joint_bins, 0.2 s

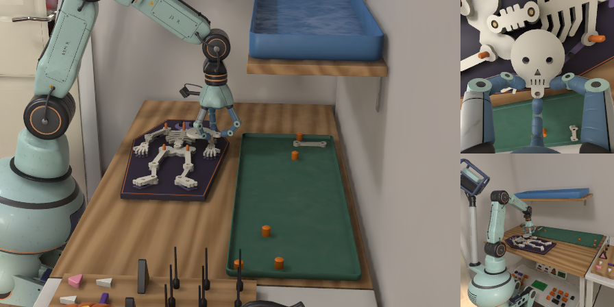R joints -5 1 110 -2 55 -39, 424 32 50, 0 -1 -100, 71 71 -1, 36, tips 0 -28 133, 25 15 133, -18 11 130. Torso joints 28. Base. Camera 561 -1755 745, -5 92 -38, 100 6 1

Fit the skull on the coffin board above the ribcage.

117 121 137 124 127 183 39 128 128 128 128 128 128 128 128 128 128 128 128 128
